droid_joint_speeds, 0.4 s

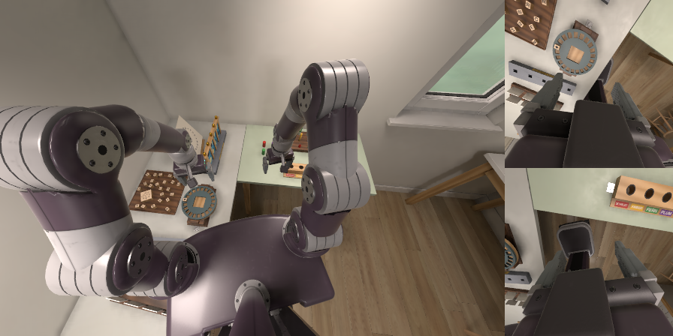R joints 4 15 20 122 0 22 -4, 357 -209 1008, 0 0 -100, 0 -100 0, 94. L joints -14 4 20 121 0 35 12, 342 116 1071, 0 0 -100, -4 -100 0, 94. Torso joints 784. Base. Camera 7 -17 1644, 50 -12 -86, -23 -97 0

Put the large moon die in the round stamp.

[0.00, 0.00, 0.00, 0.00, 0.00, 0.00, 0.00, 0.00, 0.65, 0.24, 0.03, -0.22, 0.00, -0.07, -1.15, 0.00, 0.000, 0.000, 0.000, 0.000]
